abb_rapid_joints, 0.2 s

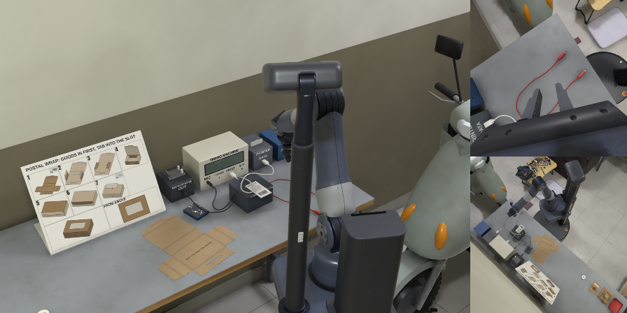R joints -12 29 93 -26 60 104, 487 4 130, 8 -37 -92, -98 -20 0, 30. Torso joints 505. Base. Camera -1135 433 1241, 84 -10 -53, -12 -99 -2
MoveAbsJ [-11.9,29.1,93.5,-26.0,60.1,104.2], vmax, fine, tool0;
g_MoveTo 30.4;
Set_torso [505.0];
Set_base [0.0,0.0,0.0];

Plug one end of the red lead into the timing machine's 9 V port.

MoveAbsJ [-10.9,28.7,95.3,-24.5,63.6,116.0], vmax, fine, tool0;
Set_base [0.1,-0.2,0.0];
